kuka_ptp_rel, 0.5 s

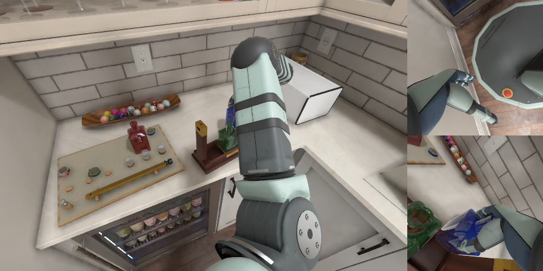R joints 134 35 -72 83 -57 -4 -16, 373 -646 1073, -1 -1 -100, 95 -32 -1, 66, tips 13 2 105, 18 80 105, 3 81 105, -11 81 103. L joints 16 -2 -2 34 1 18 3, 27 189 481, -61 0 -79, -79 0 61, 81, tips 13 10 103, 18 -89 104, 3 -89 105, -11 -90 102. Torso joints 827. Base. Head -52 45. Camera 103 -68 1562, 43 -55 -71, -79 -61 0

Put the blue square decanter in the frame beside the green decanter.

R: PTP_REL {A1 1.37, A2 0.00, A3 -4.62, A4 9.49, A5 -3.47, A6 3.52, A7 -9.07}
R: GRIP(51.2)
L: PTP_REL {A1 0.09, A2 -0.03, A3 0.02, A4 0.07, A5 0.05, A6 -0.08, A7 0.01}
